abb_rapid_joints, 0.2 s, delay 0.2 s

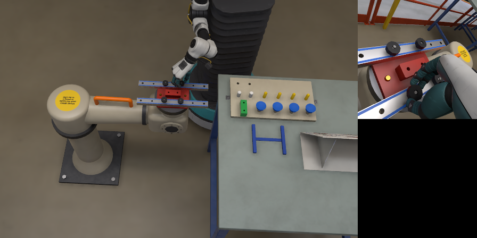R joints 2 7 108 -25 -91 59, 403 -354 915, 1 1 -100, 47 -88 0, 23, tips 16 28 124, 24 65 125, 6 67 125, -10 43 56, -22 41 51. Torso joints 441. Base. Camera 1456 -540 2524, -47 8 -88, 13 99 2
MoveAbsJ [1.9,7.4,107.8,-24.7,-90.5,58.7], vmax, fine, tool0;
g_MoveTo 22.7;
Set_thumb [15.6,28.3,124.1];
Set_index [23.5,65.3,125.3];
Set_middle [6.4,66.9,125.2];
Set_ring [-10.1,43.2,56.4];
Set_little [-21.9,41.3,51.1];
Set_torso [440.8];
Set_base [0.0,0.0,0.0];

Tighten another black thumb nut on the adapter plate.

MoveAbsJ [13.8,2.4,91.9,-36.7,-109.3,89.8], vmax, fine, tool0;
g_MoveTo 8.8;
Set_thumb [15.6,29.0,123.1];
Set_index [23.5,63.3,124.3];
Set_middle [6.5,63.9,124.2];
Set_ring [-10.2,42.2,57.3];
Set_little [-21.3,41.4,51.3];
Set_base [0.0,0.1,0.0];
